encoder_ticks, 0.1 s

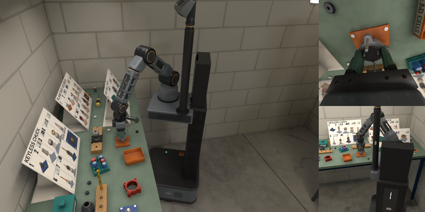R joints -58 40 105 0 35 38, 301 384 71, 0 1 -100, -34 94 1, 46. Torso joints 583. Base. Camera -90 1348 915, 13 -83 -54, -99 -16 1
1390,2504,3241,2049,2441,2476,46,583,0,0,2048

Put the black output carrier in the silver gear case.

1390,2505,3241,2049,2441,2477,60,583,0,0,2048
